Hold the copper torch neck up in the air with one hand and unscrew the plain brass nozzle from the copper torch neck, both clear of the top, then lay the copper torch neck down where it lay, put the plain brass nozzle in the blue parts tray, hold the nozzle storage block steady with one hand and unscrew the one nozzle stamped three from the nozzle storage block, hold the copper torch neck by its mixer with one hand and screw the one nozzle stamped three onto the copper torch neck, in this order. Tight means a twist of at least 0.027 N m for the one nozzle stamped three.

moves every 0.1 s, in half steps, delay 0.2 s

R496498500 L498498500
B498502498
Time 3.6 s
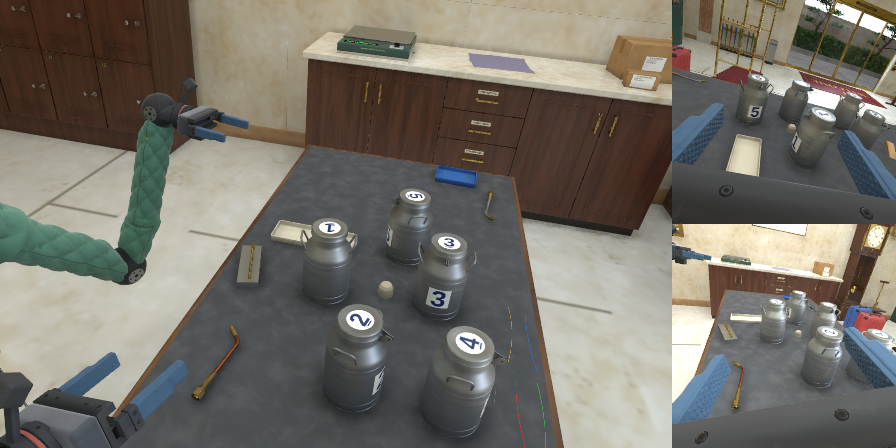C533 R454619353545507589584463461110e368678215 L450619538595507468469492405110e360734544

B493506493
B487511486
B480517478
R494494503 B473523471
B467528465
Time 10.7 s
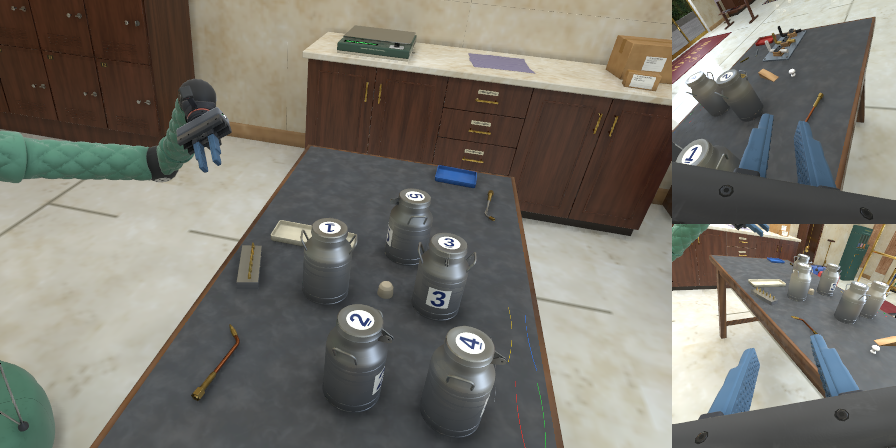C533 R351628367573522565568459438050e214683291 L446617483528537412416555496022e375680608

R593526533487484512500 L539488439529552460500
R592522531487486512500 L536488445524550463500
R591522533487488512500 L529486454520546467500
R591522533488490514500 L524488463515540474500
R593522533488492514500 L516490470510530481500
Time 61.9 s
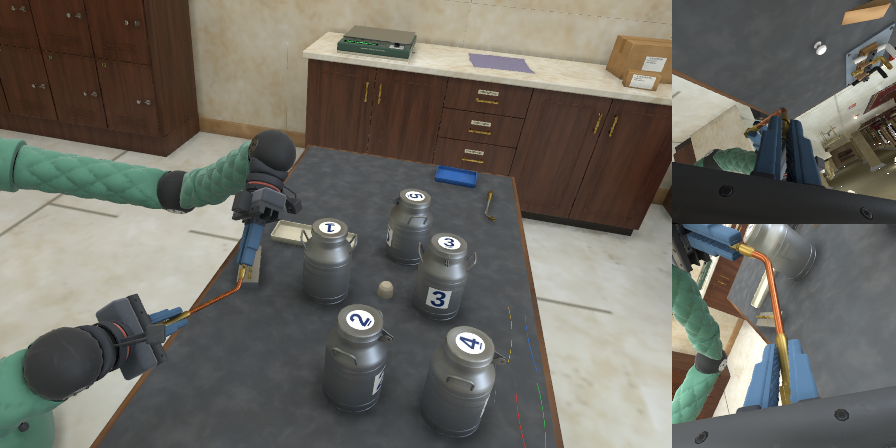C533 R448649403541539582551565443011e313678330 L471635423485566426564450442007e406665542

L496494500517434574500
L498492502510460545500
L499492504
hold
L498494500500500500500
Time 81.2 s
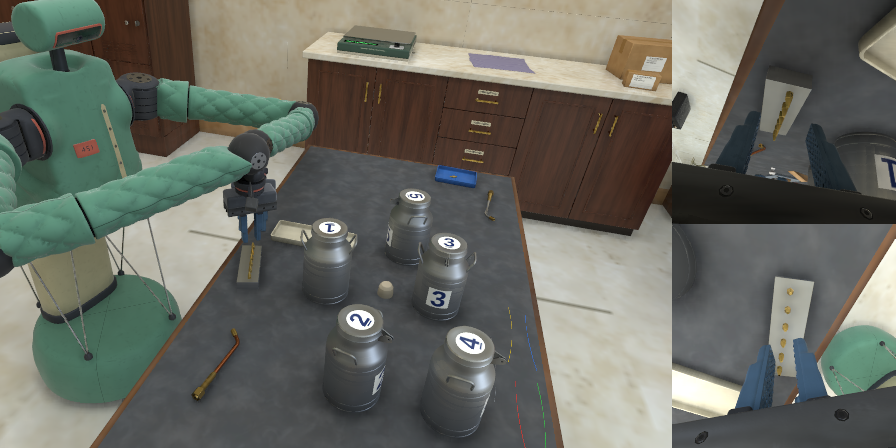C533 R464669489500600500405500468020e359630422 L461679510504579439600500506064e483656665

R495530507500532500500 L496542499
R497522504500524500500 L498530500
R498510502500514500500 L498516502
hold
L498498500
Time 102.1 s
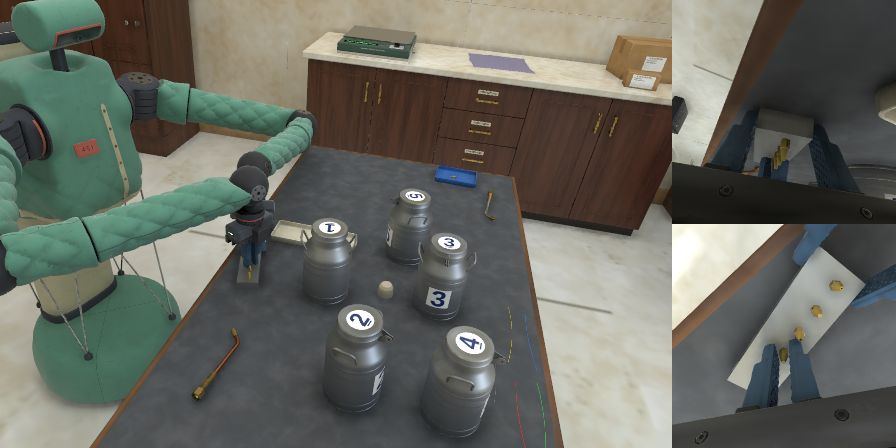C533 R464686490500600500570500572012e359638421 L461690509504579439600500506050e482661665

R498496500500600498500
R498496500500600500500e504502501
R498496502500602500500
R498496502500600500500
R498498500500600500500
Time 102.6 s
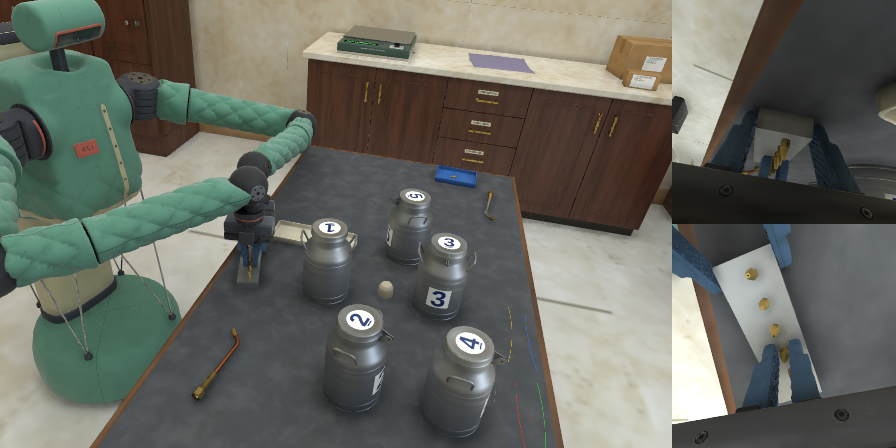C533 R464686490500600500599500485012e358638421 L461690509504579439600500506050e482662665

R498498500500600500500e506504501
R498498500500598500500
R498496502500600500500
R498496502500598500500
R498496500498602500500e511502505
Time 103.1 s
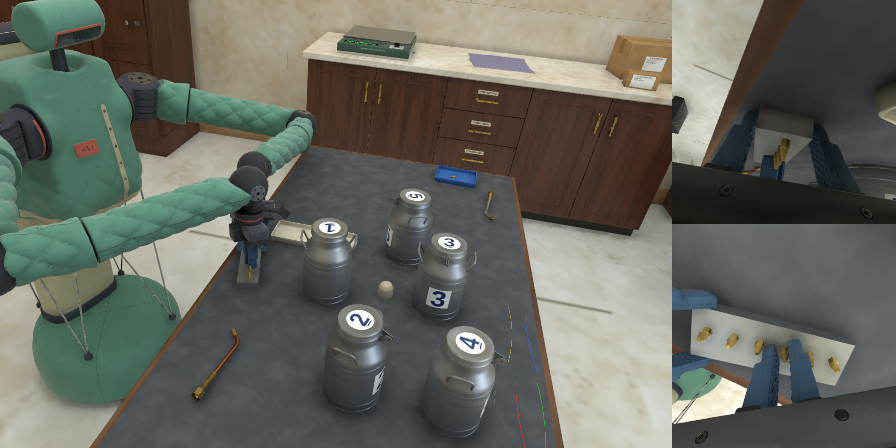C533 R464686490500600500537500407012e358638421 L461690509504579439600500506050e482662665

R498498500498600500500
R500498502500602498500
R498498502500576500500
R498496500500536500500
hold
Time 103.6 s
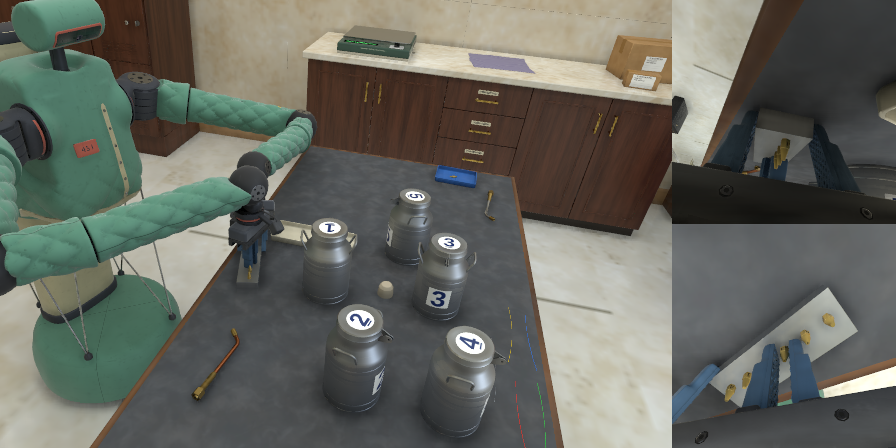C533 R464686490500600500453500412012e358638421 L461690509504579439600500506050e482661665

hold
hold
R498496502500500500488
hold
hold
hold
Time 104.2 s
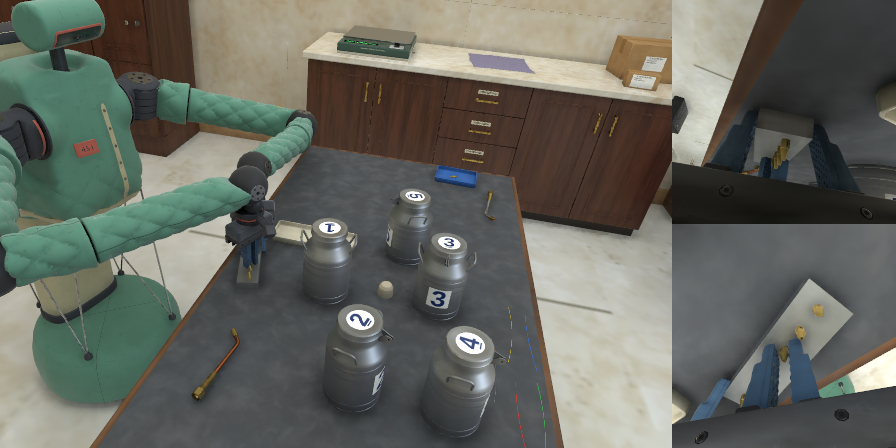C533 R464686490500600500439500421011e358638421 L461690509504579439600500506050e482661665

hold
hold
R498498502500476500500e511502505
R498498502500436500500
R498498502500410500500
R500498502500400500500
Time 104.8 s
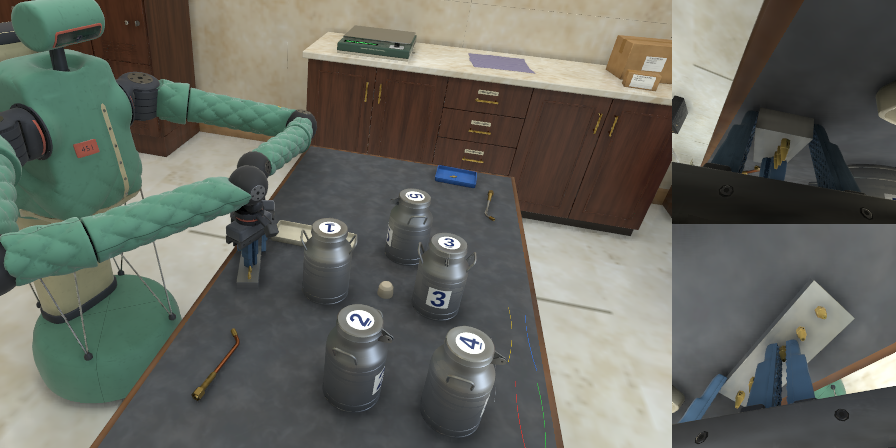C533 R464686490500600500458500409007e358638421 L461690509504579439600500506050e482661665

R500498502500398500500e508506503
R500498502500398500500
R498498502500400500500
R498498502500400500500
R498498502502400500500e508504503
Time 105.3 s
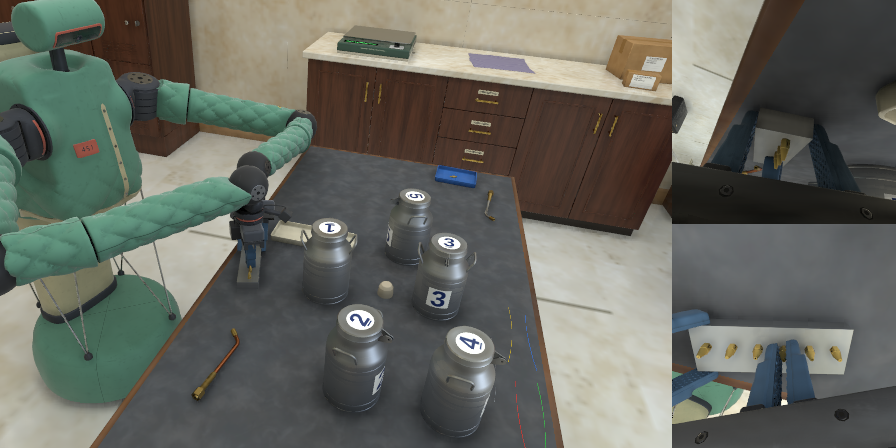C533 R464686490500600500541500409007e359638421 L461690509504579439600500507050e482662665

R499498504502400500500
R499498504500400500500
R499498504500400500500
R499498504502398500500
R499498504502398500500e508504503
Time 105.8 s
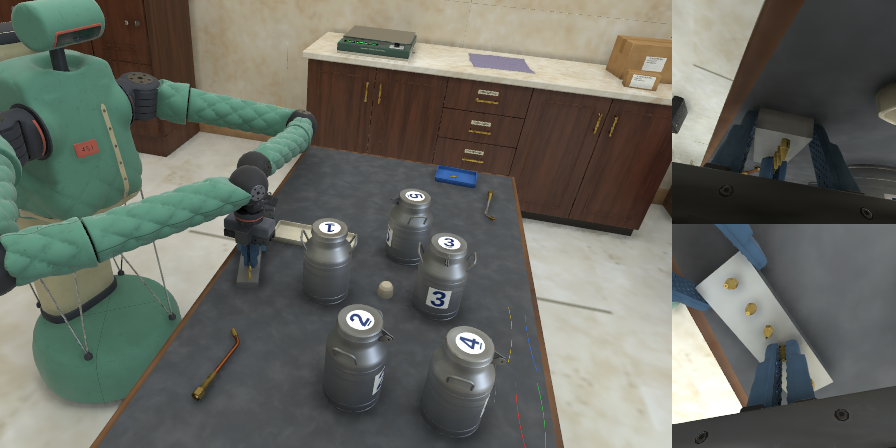C533 R464686490500600500598500480007e358638421 L461690509504579439600500506050e482661665

R499498504500400500500
R499498504500402500500
R496498502500398500500
R496498502500398500500
R498498502500396502500
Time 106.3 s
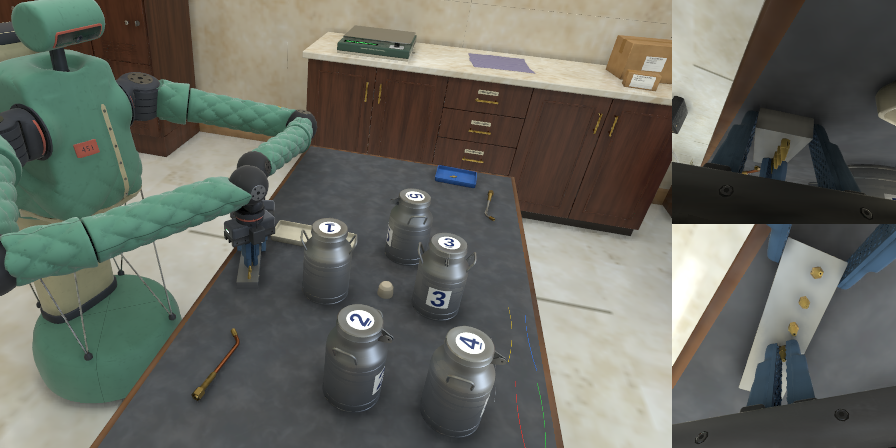C533 R464686490500600500567500574007e358638421 L461690509504579439600500506050e482661665

R498498502500398502500
R498498502500398500500e506500501
R498498502500400500500
R498498502500422500500
R498498502500462500500
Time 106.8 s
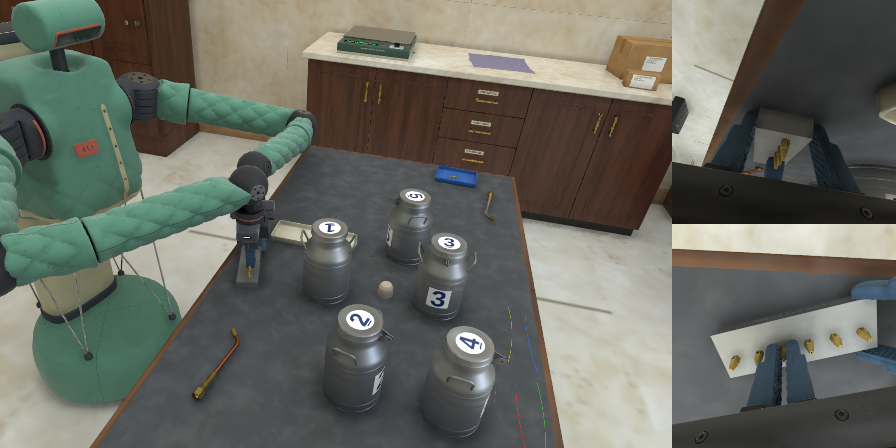C533 R464686490500600500477500597007e359638421 L461690509504579439600500506050e482662665

hold
hold
R498498502500500500510
R498498502500500500505
hold
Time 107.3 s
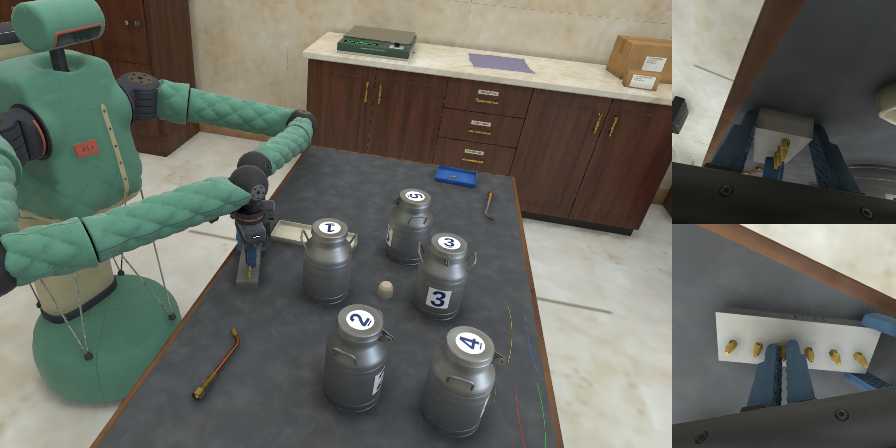C533 R464686490500600500461500592007e359638421 L461690509504579439600500506050e482662665

hold
R498496500500508500500
R498496500500542500500
R498496500500580500500
R498498500500596500500
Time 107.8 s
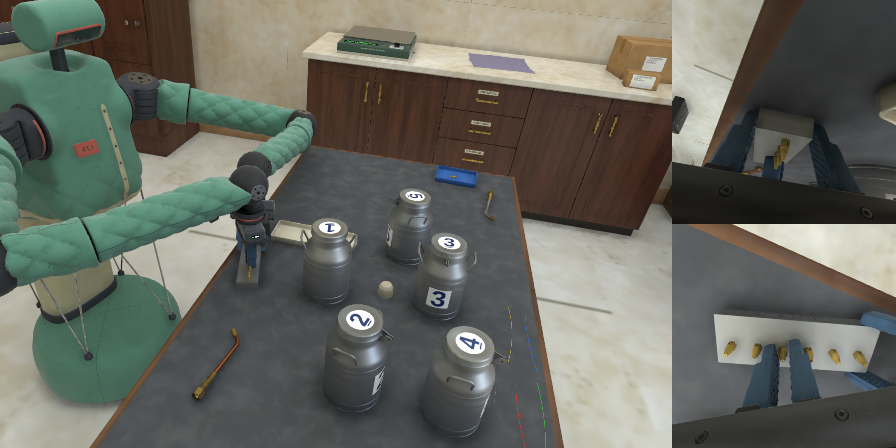C533 R464686490500600500475500597012e359638421 L461690509504579439600500506050e482662665

R498498500500598500500
R498498502500600500500e506500501
R498496502500602500500
R500496500500600500500
R500498500500598500500
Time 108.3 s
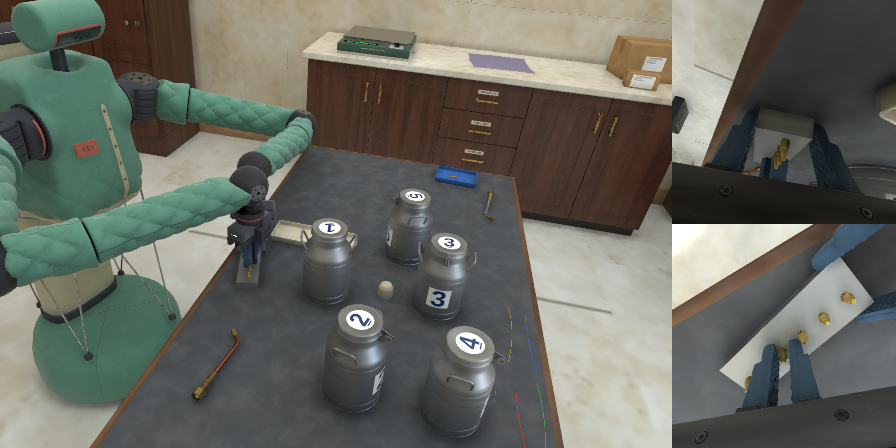C533 R464686490500600500555500583012e359638421 L461690509504579439600500506050e482662665

R498498502500600498500
R498496502500600498500
R498496500500600500500e508500503
R498496500500602500500
R498496502500602500500
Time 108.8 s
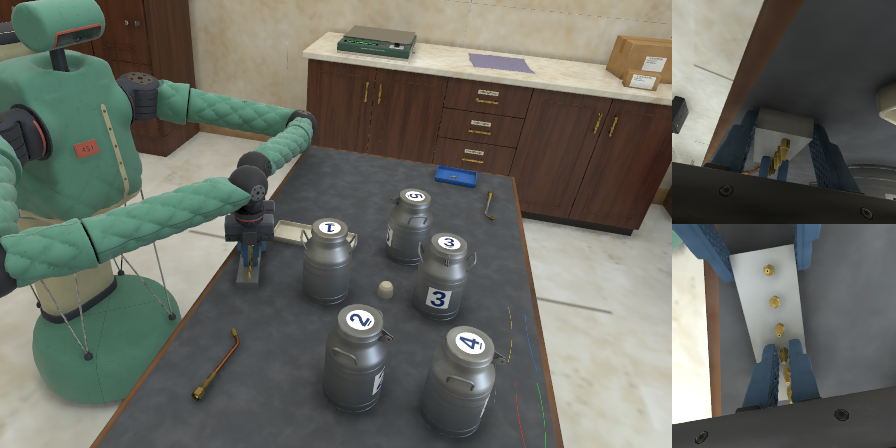C533 R464686490500600500600500504012e358639421 L461690509504579439600500506050e482662665

R498498502500600500500
R498498500500600500500
R498498500500600500500e508502503
R498496500500600500500
R500496502500600500500
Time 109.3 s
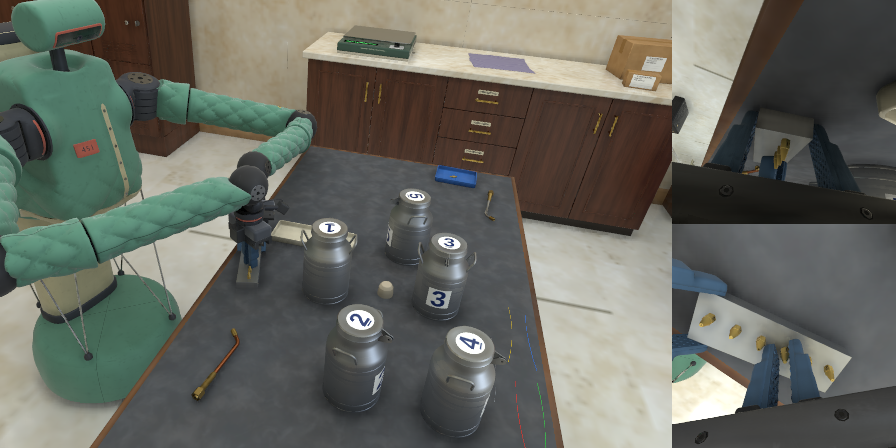C533 R464686490500600500561500421012e358639421 L461690509504579439600500506050e482662665

R498498502500600500500
R498498500498600500500
R498496500498600500500e511500505
R498496502500592500500
R498496502500558500500
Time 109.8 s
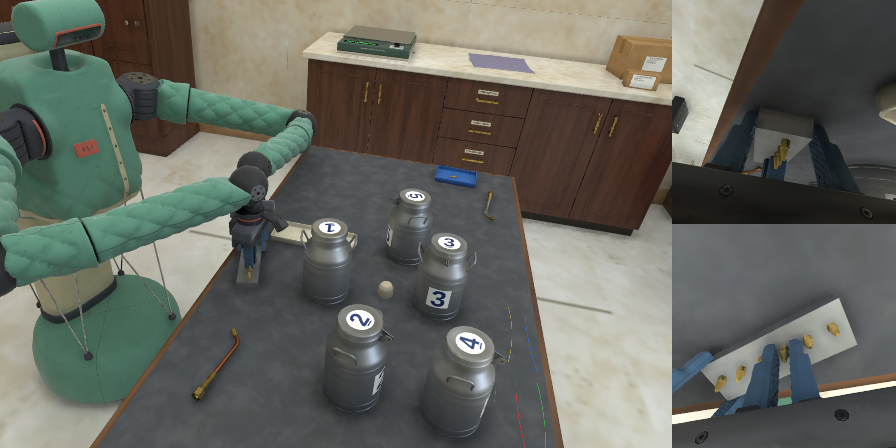C533 R464686490500600500471500404012e358638421 L461690509504579439600500506050e482661665

R498498500500522500500
hold
hold
R498498502500498500488
hold
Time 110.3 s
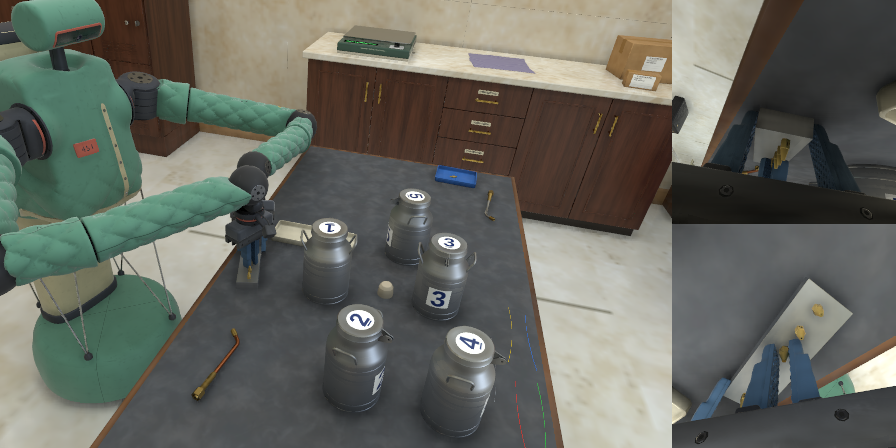C533 R464686490500600500439500421012e358638421 L461690509504579439600500506050e482661665

hold
hold
R500498502500494500500
R500496502500458500500
R500496502500420498500
R498496502500404498500e506504501
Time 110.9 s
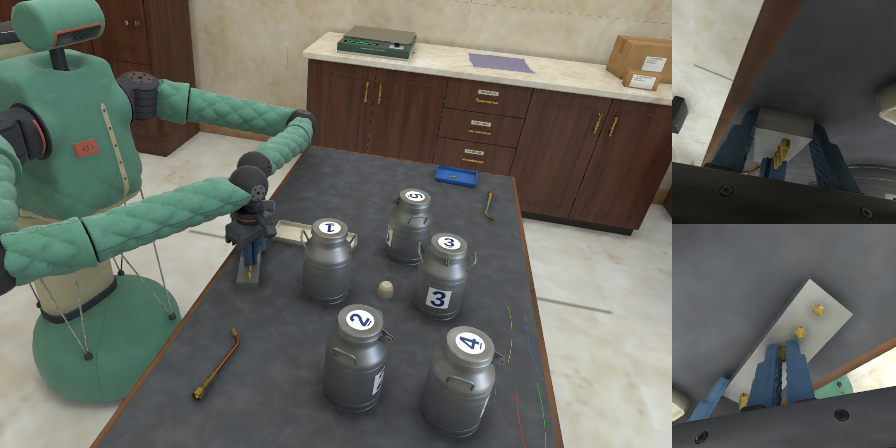C533 R464686490500600500441500419007e359638421 L461690509504579439600500506050e482661665

R498496502500398500500
R498496502500398500500
R498496502500398500500
R498496502500402500500e508506503
R498496502500398500500
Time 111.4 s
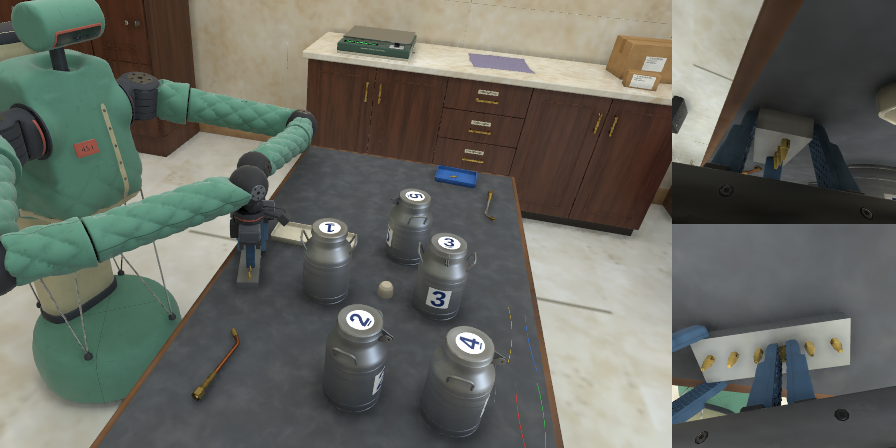C533 R464686490500600500524500403007e358638421 L461690509504579439600500506050e482661665

R498496502502400500500
R498496502502400500500e506506501
R498496502500400500500
R499496504500400500500
R499496504500400500500
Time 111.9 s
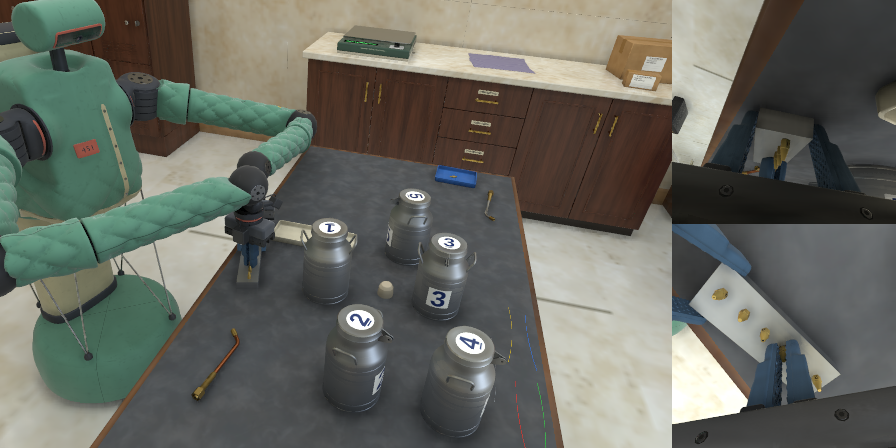C533 R464686490500600500593500463007e358638421 L461690509504579439600500506050e482661665

R498496502502400500500e508504503
R498496502502398500500
R498496502500400500500
R498496502500402500500
R498496502500400500500
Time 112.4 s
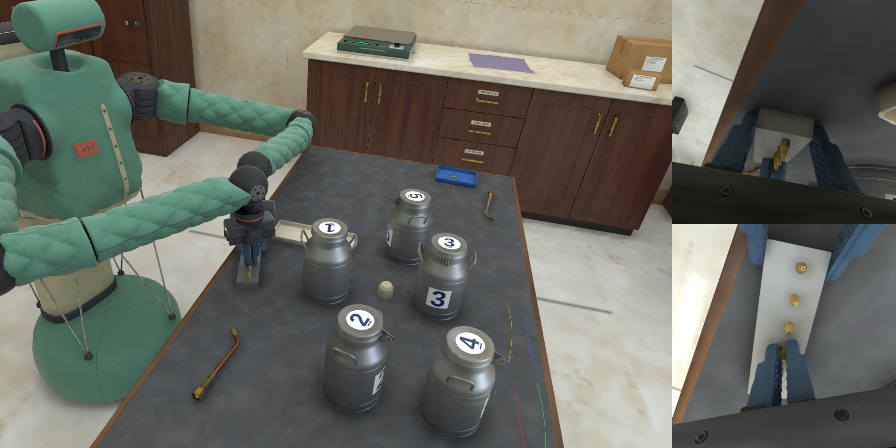C533 R464686490500600500584500554007e358638421 L461690509504579439600500506050e482661665

R498496502500400500500
R498496502500398502500e511500505
R498496502500398502500
R498496502500406500500
R498496502500442500500
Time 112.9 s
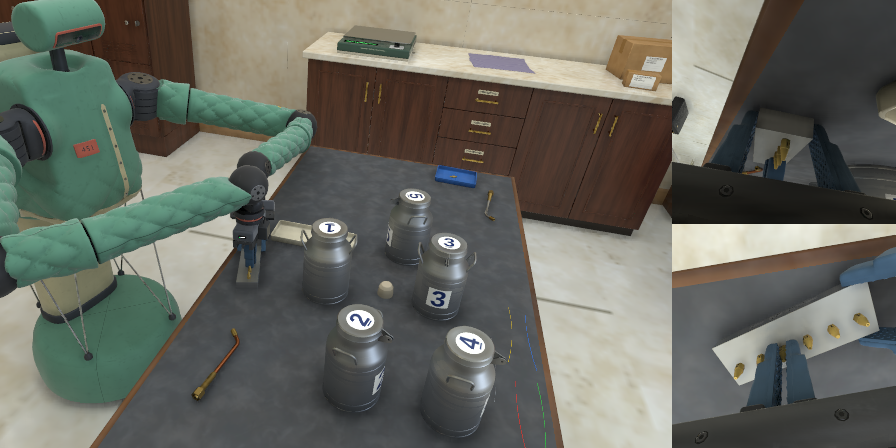C533 R464686490500600500505500600007e359638421 L461690509504579439600500506050e482661665

R498496502500480500500
hold
hold
R498496502500502500510
R498496502500502500505
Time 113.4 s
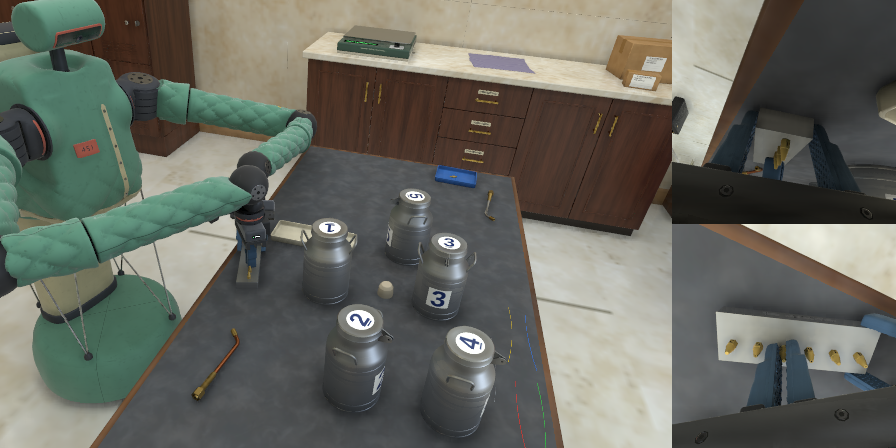C533 R464686490500600500461500592007e359639421 L461690509504579439600500506050e482661665

hold
hold
hold
R498498500
R498498500500506500500
